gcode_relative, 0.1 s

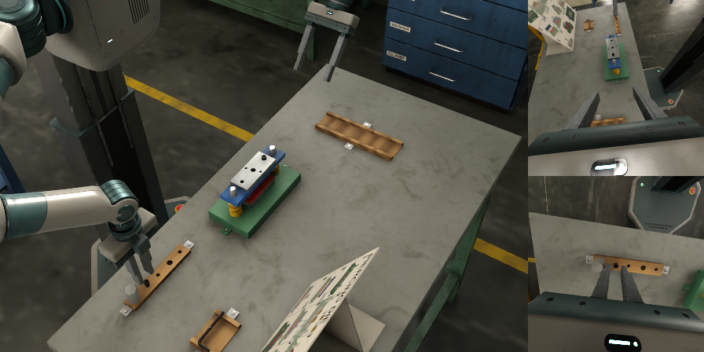R 386 -359 64, 0 0 -100, 5 100 0, 23. L 464 281 240, -2 -64 -77, -100 4 0, 79. Base. Camera 1090 -808 1214, -40 54 -74, 84 55 -6

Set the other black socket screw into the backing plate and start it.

T1 G91 G1 X0.0 Y0.6 Z-9.3
